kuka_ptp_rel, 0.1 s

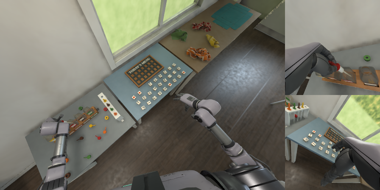R joints -27 41 131 35 -58 1, 350 -330 1092, 0 0 -100, 91 42 0, 96, tips 15 -12 123, 26 105 124, 5 106 125, -16 106 122, -40 102 103. L joints -4 35 79 -2 -56 70, 423 613 999, 5 4 -100, -50 -86 -6, 1, tips 15 -38 124, 21 -58 125, 5 -50 125, -12 -43 56, -28 -40 51. Torso joints 702. Base. Camera 215 -11 1789, 35 -7 -93, -20 -98 0

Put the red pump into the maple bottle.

R: PTP_REL {A1 -0.02, A2 0.09, A3 -0.01, A4 0.02, A5 0.06, A6 0.05}
L: PTP_REL {A1 0.60, A2 -0.81, A3 -1.79, A4 -0.85, A5 1.29, A6 -0.02}
L: GRIP(0.0)
